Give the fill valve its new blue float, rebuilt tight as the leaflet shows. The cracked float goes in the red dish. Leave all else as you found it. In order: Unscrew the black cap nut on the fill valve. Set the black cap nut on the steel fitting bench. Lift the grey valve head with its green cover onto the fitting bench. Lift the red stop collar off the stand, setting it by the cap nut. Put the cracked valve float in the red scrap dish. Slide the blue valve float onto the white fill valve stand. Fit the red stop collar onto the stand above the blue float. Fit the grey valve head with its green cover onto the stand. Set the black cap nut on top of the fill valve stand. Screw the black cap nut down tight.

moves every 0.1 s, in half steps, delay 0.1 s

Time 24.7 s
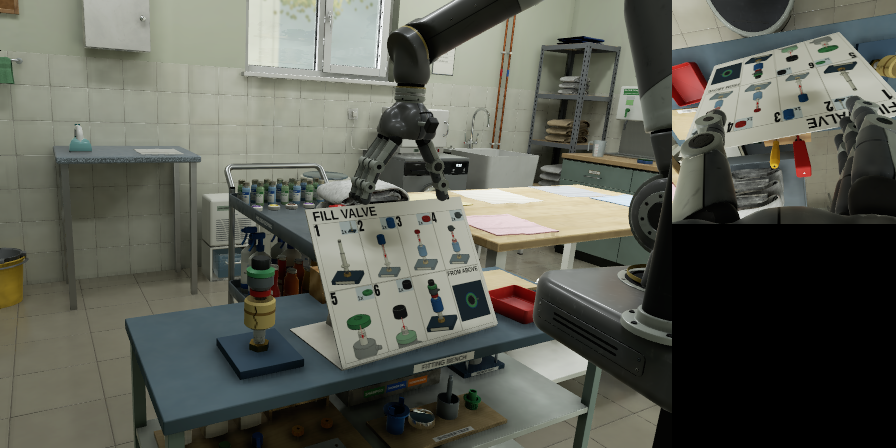C514 R537544517500600500405500470152t500408676i530590678m500590678r470590678e608441458

hold
Ri500503499r500503499
Ri500513494r500513494
Ri500520490r500520490
Ri500528482r500528482
Ri500522485r500522485
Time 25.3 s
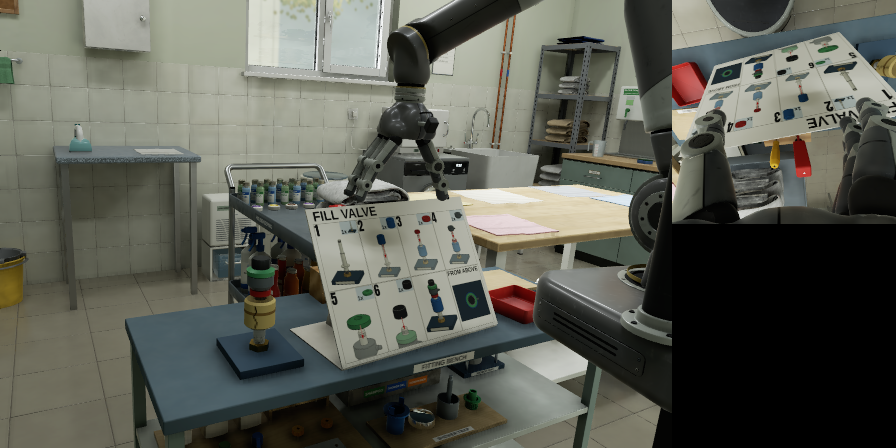C514 R537544517500600500405500470152t500408676i530609669m500590678r470609669e608441458

Ri500515489r500515489
Ri500507494r500507494
hold
Rt500501500m500499500
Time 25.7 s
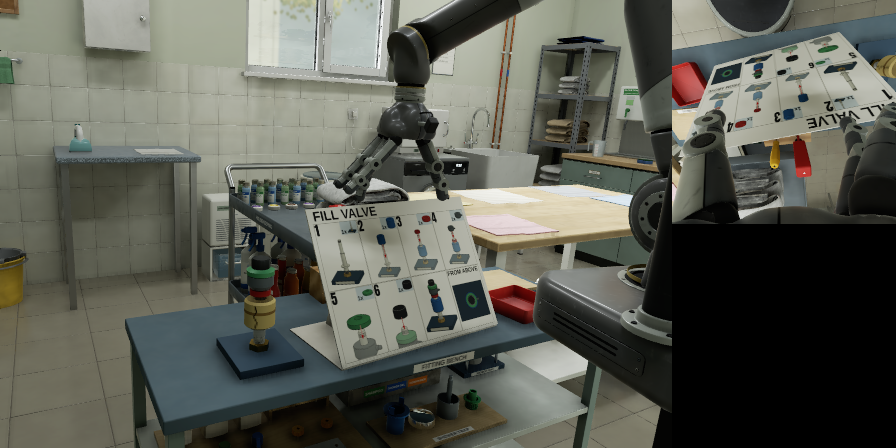C514 R537544517500600500405500470152t500407676i530623659m500590678r470623659e608441458

R497488499t500509500m500491500
R495470497500504500500t500512500m500488500
R484460490500510500500t500511500m500489500
R469460480500518500500t500509499m500490499
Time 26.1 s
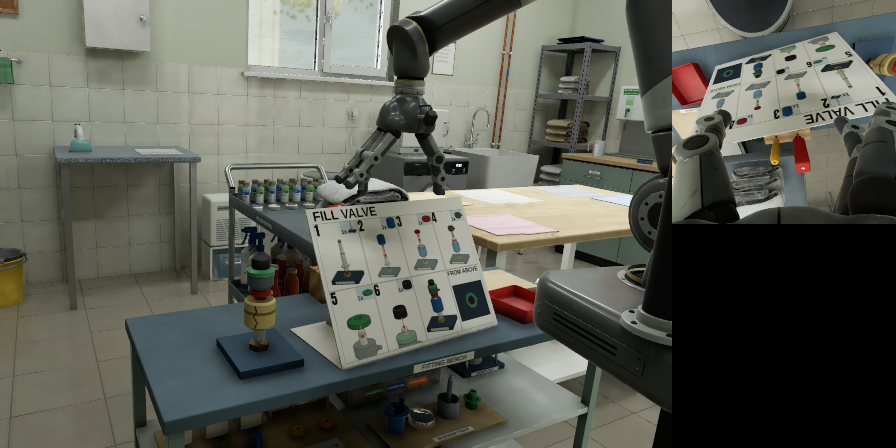C514 R535539516500600500404500474137t500418676i530620661m500578679r470620661e609440456

R454472473500526500500t500508499m500489499
R443488465500530500500t500507499m500489499
R439500465500532500500t500506500m500488500
R438508463500534500500t500507500m500487500
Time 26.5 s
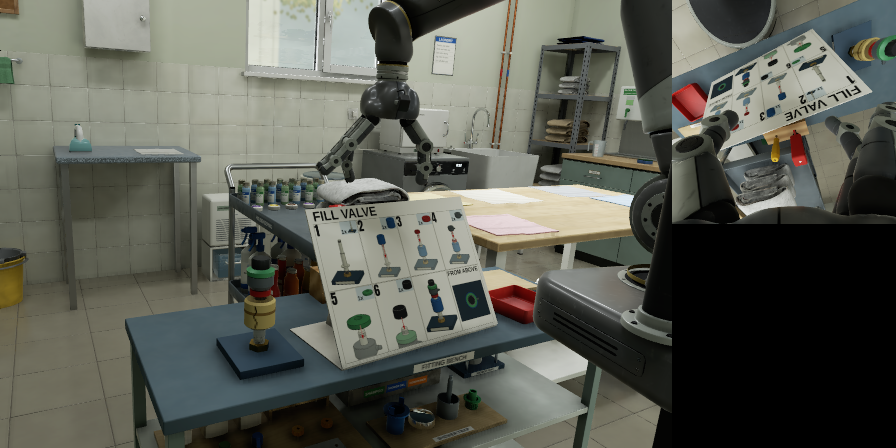C514 R523535509500600500400500496115t500426676i530620661m500565678r470620661e604442457

R438512463500534500500t500508500m500487500
R440514462498534501500t500509500m500487500
R439514465501534502500t500509500m500488500
R439514465501534502500t500509500m500488500
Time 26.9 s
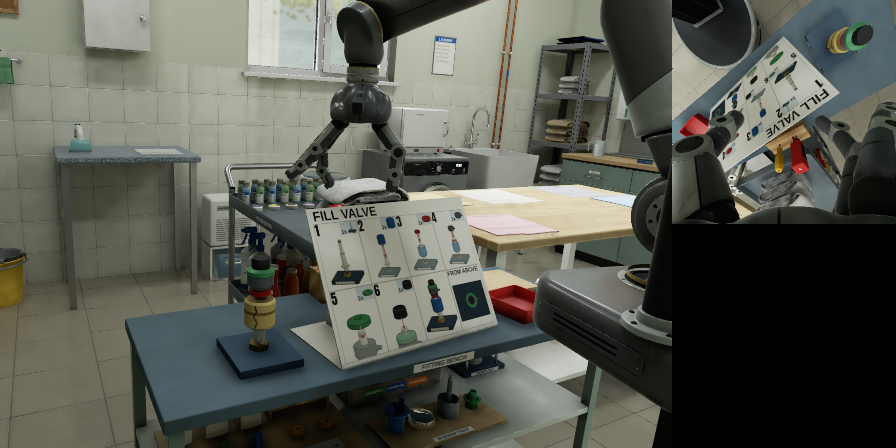C514 R510538501501600500403500523091t500435676i530620661m500550678r470620661e596445460

R440514462501534502500t500509500m500488500
R438514463501534502500t500510500m500488500
R438514463501534502500t500510500m500495500
R440516462498532501500t500510500m500495500
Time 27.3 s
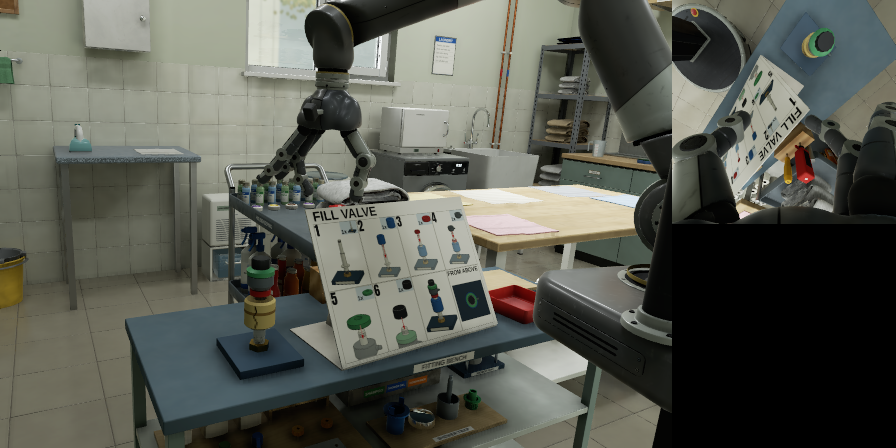C514 R498541493500600500411500545070t500444676i530620661m500538678r470620661e589448460

R441516464498532501500t500511500m500497500
R439516465501534502500t500512500
R438520463501534502500t500512500m500498500
R439526460501534502500t500501500m500498500
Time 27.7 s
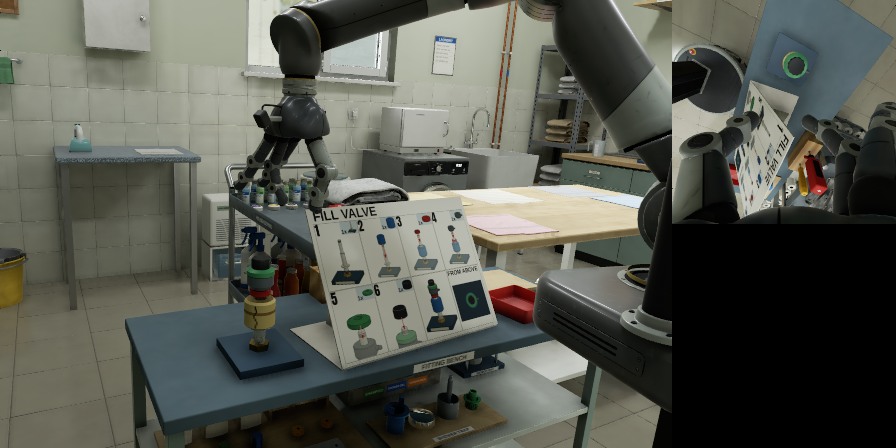C514 R482545484501600500428501569053t500457676i530620661m500534678r470620661e575455460

R443540465501532502500t500507498i500503498m500486497r500502498
R449554470501528502500t500505500i500505496m500499500r500505496
R464556480501520502500t500509499i500503497m500491498r500504497
R482548491t500503501i500502498m500507502r500505496
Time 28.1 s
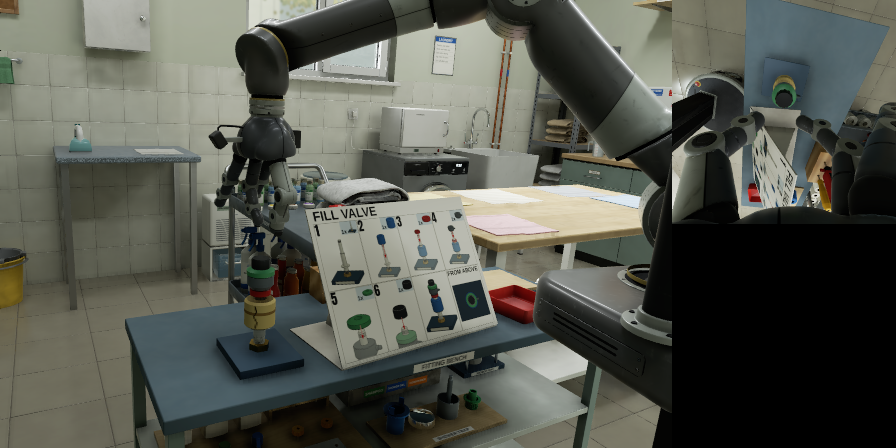C514 R472555478501600500443500582042t500462675i530623658m500528677r470620661e567461459

R495528497501502502500i500502498r500503497
R500510500i500505496r500502498
R502502499m500503500r500502498
R502500499i500502498
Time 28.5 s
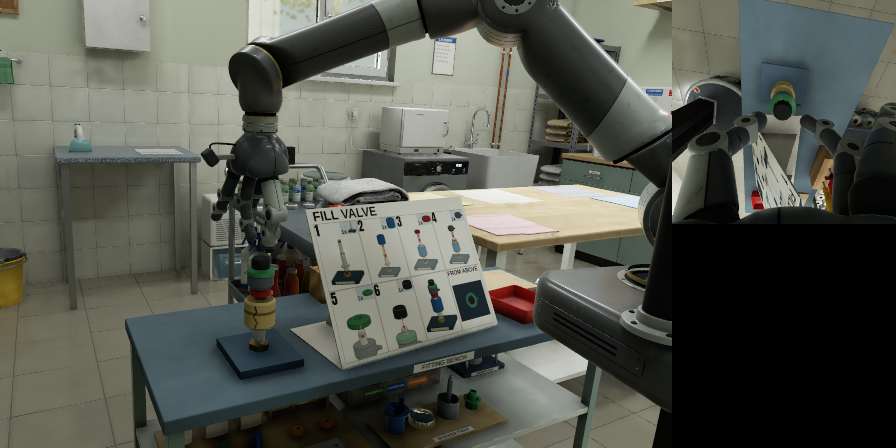C514 R470560477500600500445500584045t500464676i530624657m500533678r470622659e564464459

hold
R503510501498502501500
R505526503498504501500r500503497
R507534502
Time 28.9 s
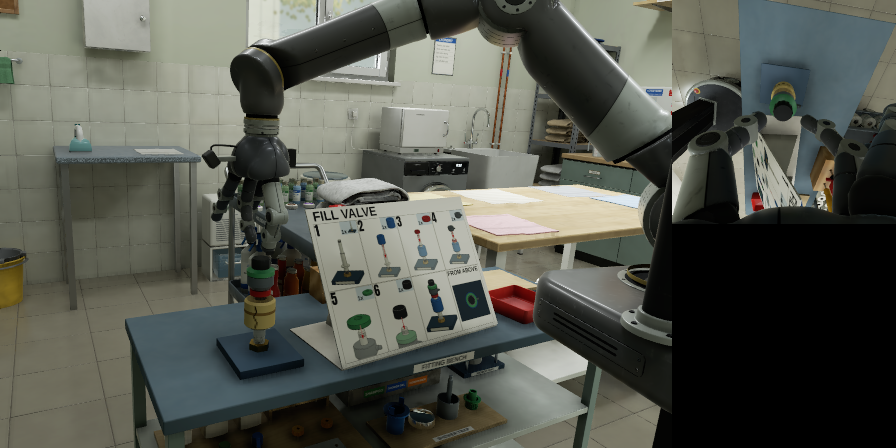C514 R471563478500600500446500584046t500464676i530625657m500533678r470623659e564464460

R504534501500502500500
R502528499
R500520500
R500512500
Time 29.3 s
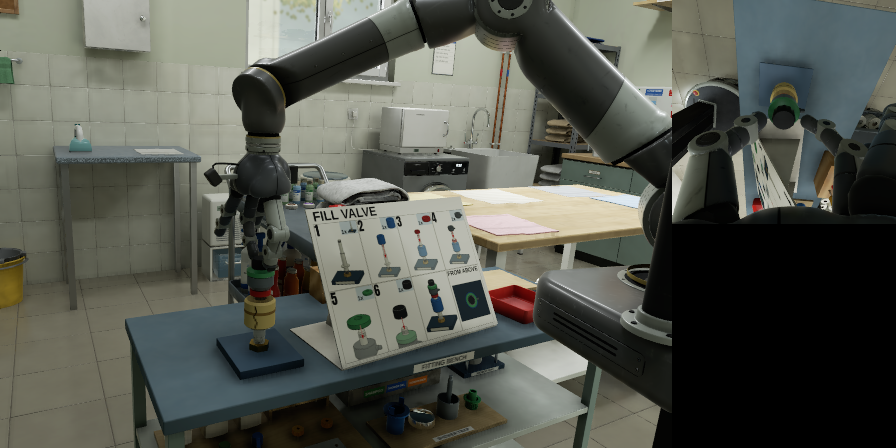C514 R471569478500600500447500585046t500464676i530625657m500533678r470622659e562465460

hold
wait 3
R501498502t500505500m500496500r500503498
Rt500506500m500495500
hold
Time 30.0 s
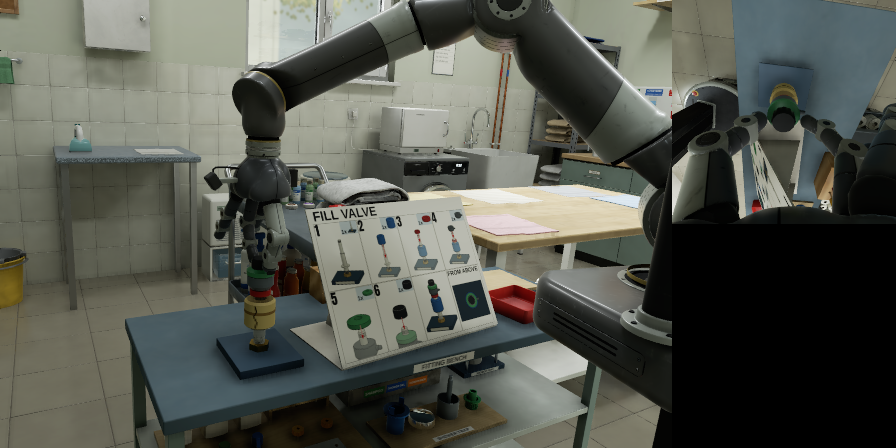C514 R471570478500600500447500585042t500466676i530625657m500532678r470623658e562465460

Rt500506500m500495500
Rt500506500m500495500
Rt500501500m500495500
Rm500495500
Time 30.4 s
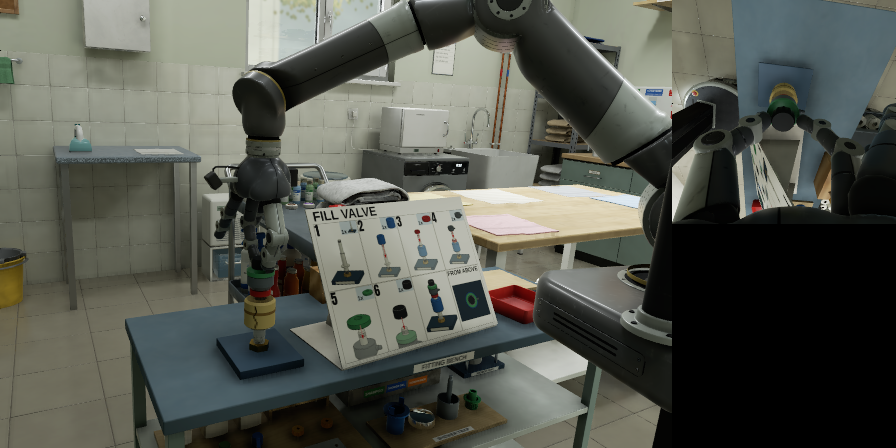C514 R471570478500600500447500585031t500471677i530625657m500526678r470624657e562465460

Rt500505499m500495499
Rt500513496i500495505m500485495r500495505
Rt500521493i500493506m500476490r500493506
R500500500500498500500t500522492i500493506m500473488r500493506
R500500500500488500500i500492506m500472488r500490508
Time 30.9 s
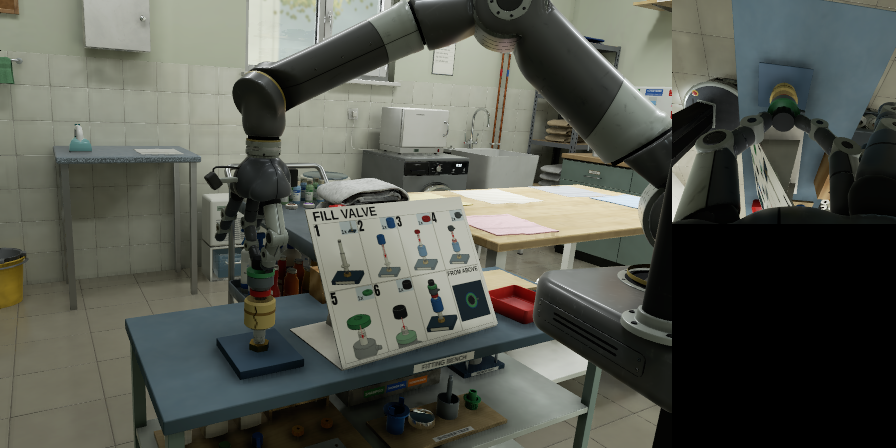C514 R471570478500600500447500585027t500473676i530619662m500524678r470617664e562465461

R500500500500476500500i500492506r500493505
R501500502500458500500i500492506r500495503
R501498502500442500500i500492505
R500498500501422502500i500492505r500501499
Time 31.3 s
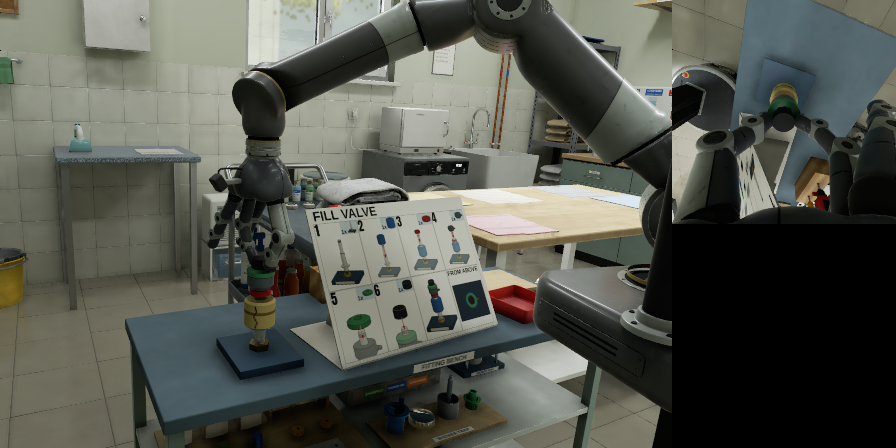C514 R471570478500600500423500564027t500473676i530610669m500524677r470605672e563466462

R500500500501408502500i500493504r500503498
R500500500500402500500i500493504
R500500500500400500500
R500498500500400500500i500495503
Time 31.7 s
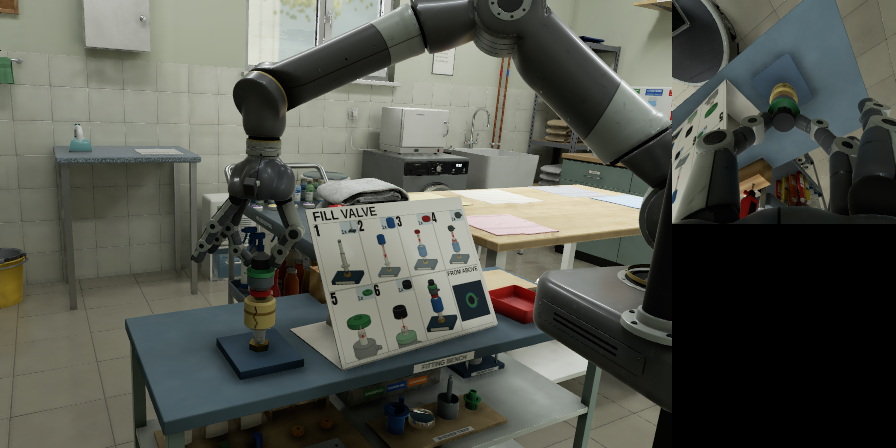C514 R471570478500600500400500505027t500473676i530602673m500524677r470604673e564466466

R500498500502400499500
R500500500502400499500
R502500499500400500500
R502500499500402500500
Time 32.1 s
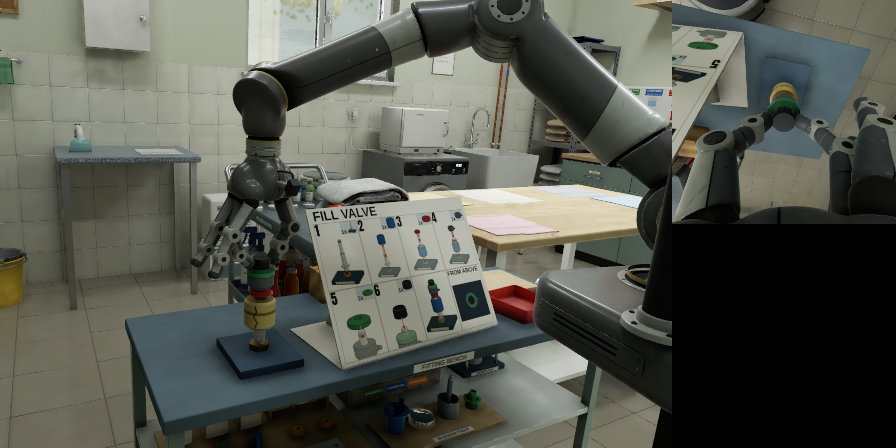C514 R471570477500600500425500434027t500473676i530599675m500524677r470604673e565468470

R502500499500402500500
R502498499499400498500
R502500499499400498500t500515495m500478492r500503498
R502500499500400500500t500505499m500492498r500501499
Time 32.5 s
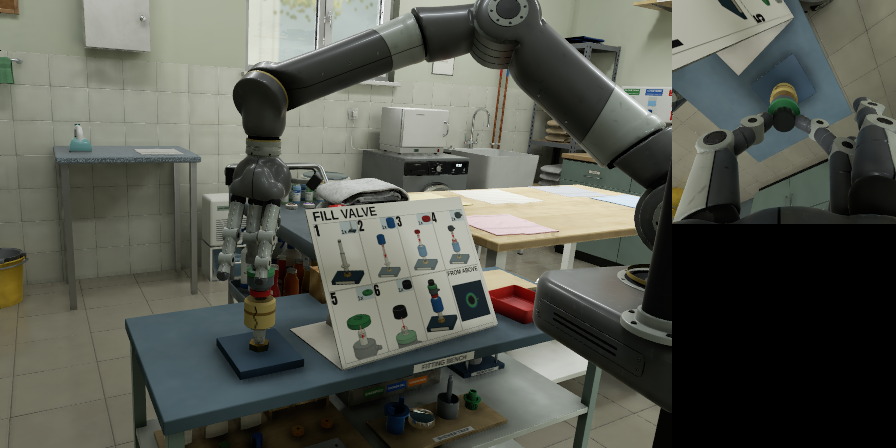C514 R471570477500600500502500400027t500474676i530599675m500524678r470604673e566470476

R503500501500408500500t500499500m500501500r500501500e505510522
R503500501500444500500t500498500m500502500
R502500499500482500500t500497500m500503500r500502499
Rt500496500m500503500
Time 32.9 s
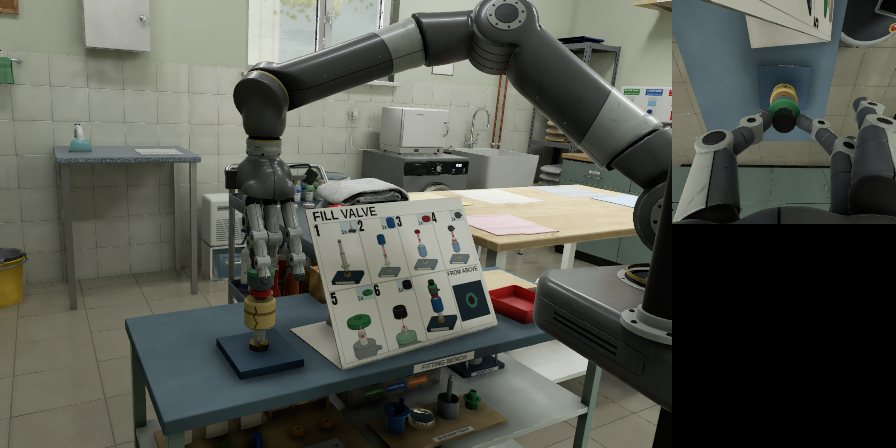C514 R472570478500600500545500411032t500471676i530599675m500527678r470604673e566472479

Rt500494500i500513492m500505500r500510493
Ri500519488m500504500r500514490
Rt500497500i500519487r500511492
R500500500500504500500t500499500i500512491r500510492
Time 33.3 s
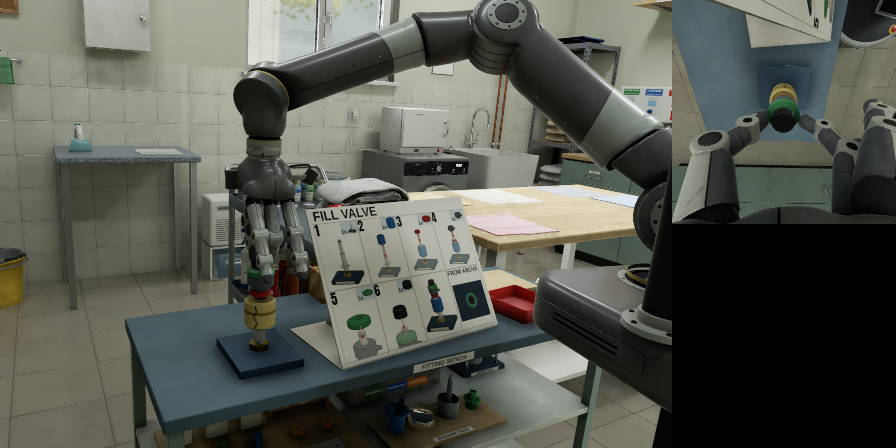C514 R472569477500600500545500411042t500466676i530615665m500531678r470616665e566472478

R500500500500540500500i500509493r500508493e495486470
R500500500500582500500r500507494e490476449
R499496498500600500500i500504496r500505496
R500498500500602500500i500502498
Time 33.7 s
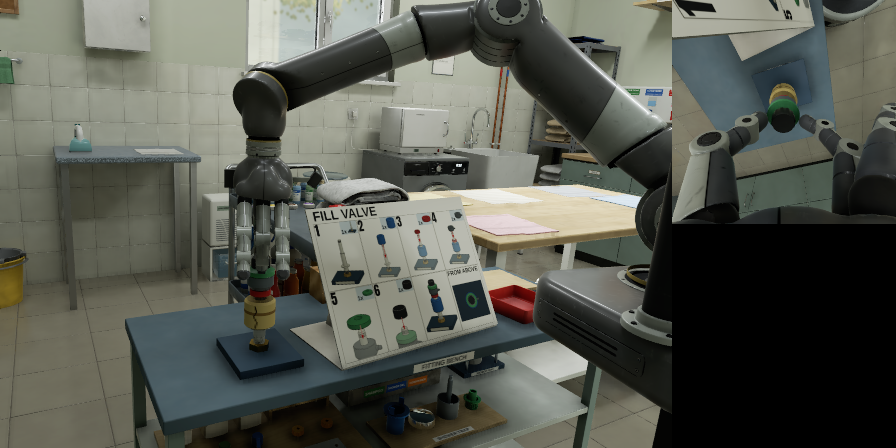C514 R472569477500600500505500400042t500466676i530622659m500531678r470623659e565469473

R501500504502602499500i500504497r500501499
R500500500502602499500i500503497
R499500498500602500500
R501500502500602500500i500501499r500502498
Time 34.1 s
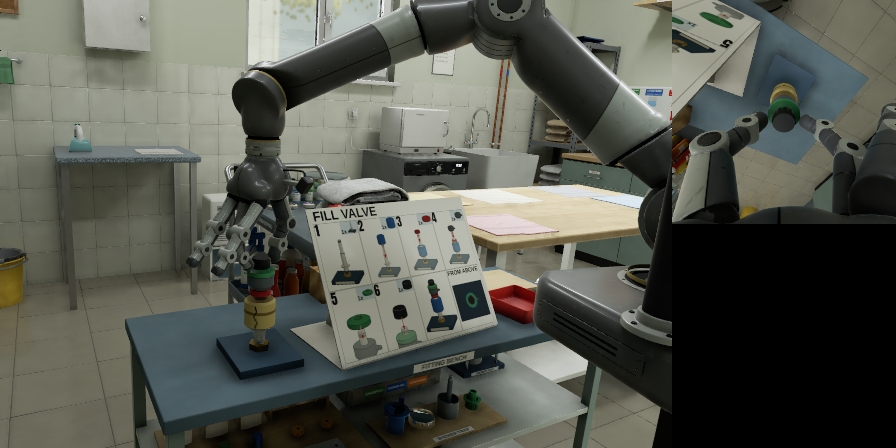C514 R471570477500600500425500434042t500466676i530624658m500531678r470623659e564467466

R501498502501602502500r500503497
R500498500501602502500
R502500499500602500500
R501500502500602500500
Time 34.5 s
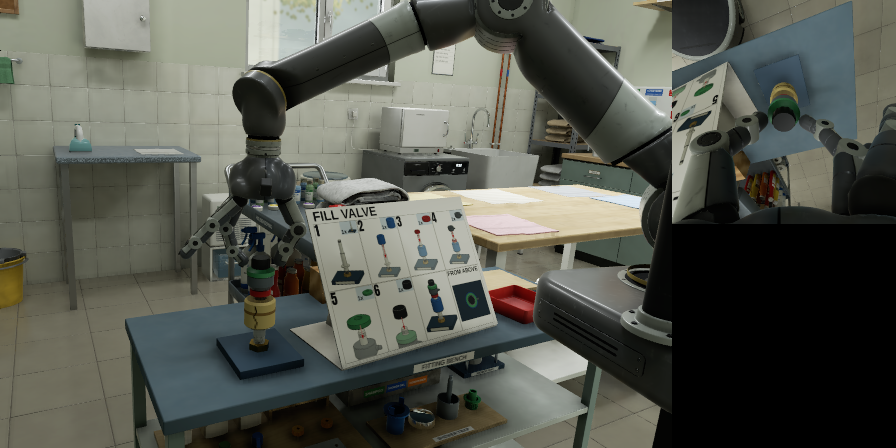C514 R472569478500600500400500507042t500466676i530625657m500531678r470622659e563465461

R500500500500602500500
R502500499500600500500
R502500499501600502500t500506500m500495500r500502498
R500498500501602502500
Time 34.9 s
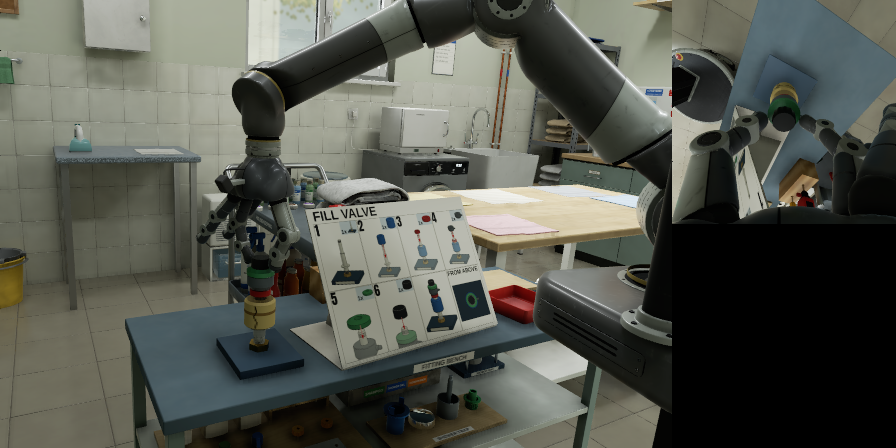C514 R472570478500600500428500569042t500466676i530625657m500531678r470622659e561465457

R500498500500592500500t500506500m500495500
R501498502500554500500t500506500m500495500r500503497
Rt500501500m500495500
Rt500502500m500499500
